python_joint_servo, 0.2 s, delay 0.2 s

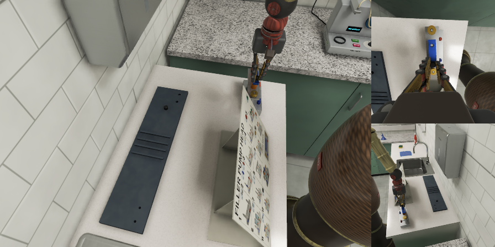R joints 27 12 36 103 -7 26 58, 460 -237 169, 1 -6 -100, -98 -18 0, 14. Torso joints 434. Base. Camera 480 479 779, 21 -56 -81, -94 -33 -1
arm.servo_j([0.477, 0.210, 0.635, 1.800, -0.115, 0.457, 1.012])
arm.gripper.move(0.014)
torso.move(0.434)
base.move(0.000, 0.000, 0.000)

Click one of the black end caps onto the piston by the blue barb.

arm.servo_j([0.478, 0.221, 0.643, 1.796, -0.118, 0.442, 1.014])
arm.gripper.move(0.007)
